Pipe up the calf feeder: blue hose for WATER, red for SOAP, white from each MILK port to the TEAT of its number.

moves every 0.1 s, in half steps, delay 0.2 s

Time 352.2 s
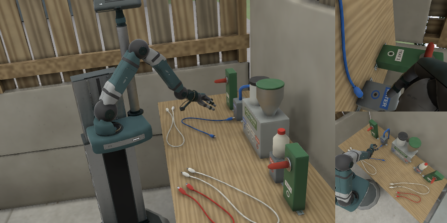C524 R547707708576563482526497597015t515527624i514571626m506544574e455602662

R546534535496496497500
R526544521
R507546510
R497530504
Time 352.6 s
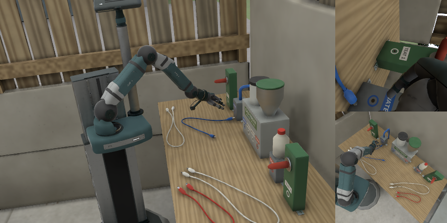C524 R558714715577562481523500597015t515527624i514571626m506544574e463612667

hold
hold
hold
R518520500500502500500
R536542500501504502500
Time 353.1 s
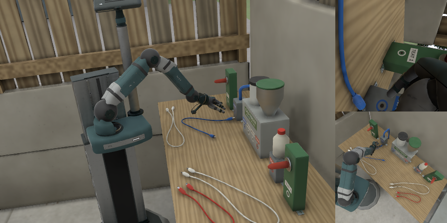C524 R558718716577561482523500597015t515527624i514571626m506544574e465615668

R540552500
R531550500500502500500
R515544499
R504536500
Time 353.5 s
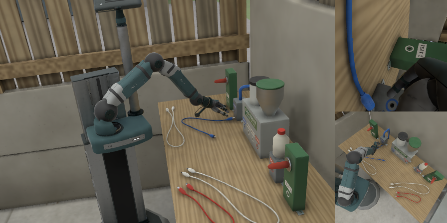C524 R566728716576562480525500597015t515527624i514571626m506544574e471625670

R500520500
hold
hold
Rt500504500i497495500
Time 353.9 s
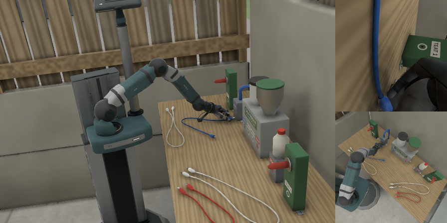C524 R566733716576562480526500597015t515527624i514571626m506544574e473629671

hold
Ri498494499
Rt500503500i498492499
Rt500503500
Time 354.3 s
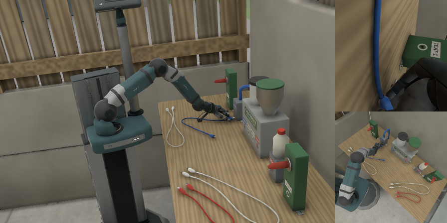C524 R566733716576562480525500597010t515530624i514567627m506544574e473629671

hold
Rt500503500i498496499
Rt500508497i499489496m500500499
Rt501518493i502479491m500500497
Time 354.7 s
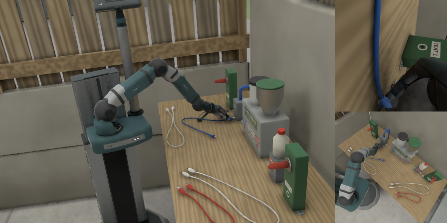C524 R566733716576562480525500597005t516532624i515562626m506544574e473629671

Rt502527488i504472486
Rt503526489i504473487m500500497
Ri504474488m500500497
Rm500500497
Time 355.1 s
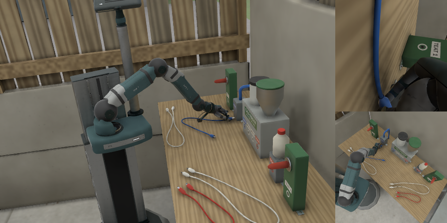C524 R566732716576562480525500597002t515534623i520559625m506544571e473629671

Rm500500497
Rt505525490i500473487m500500497
R500498500
R500484500t506525489i501473487m500500497
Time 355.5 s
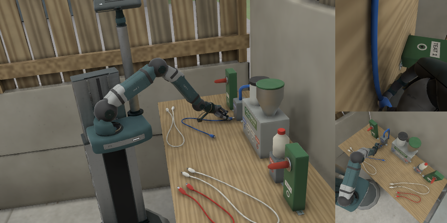C524 R566732716576562480525500597002t514534623i520559625m506544567e473628671

R500466500
R500450500m500500497
R500442500
R500442500
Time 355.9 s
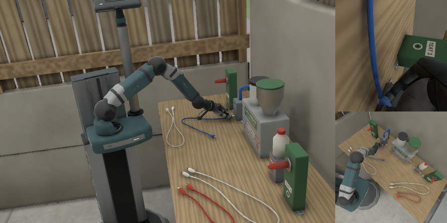C524 R566725716576562480525500597002t517534623i516559625m507544564e471624670

R500450500
R502470499
hold
hold
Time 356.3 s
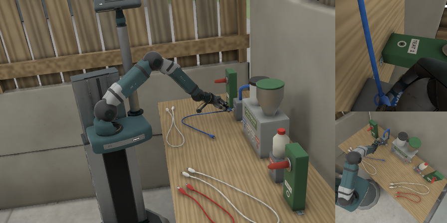C524 R566716716576562480525500597002t518534623i516559625m507544563e467618668

hold
R489498505493496504500
R478498511485492510500
R471496514480488514500
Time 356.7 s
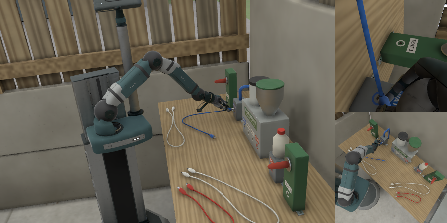C524 R565716716576562480524503597002t518534623i516559625m507544563e467617668

R466496517477486516500
R464496518475484517500
R464498518474482520500
R467500519474482520500
